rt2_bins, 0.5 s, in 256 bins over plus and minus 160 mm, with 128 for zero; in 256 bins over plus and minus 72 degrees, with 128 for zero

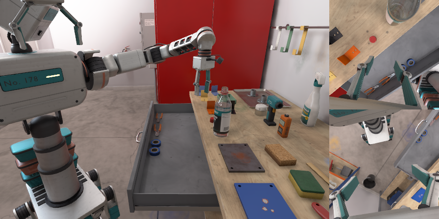R 340 44 607, 0 0 -100, 0 100 0, 144. L 443 672 340, -2 -1 -100, -13 -99 1, 62. Camera 1025 -132 650, -68 62 -39, 68 73 -3

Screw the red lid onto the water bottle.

0 128 128 128 128 128 128 0 141 159 50 128 128 177 146
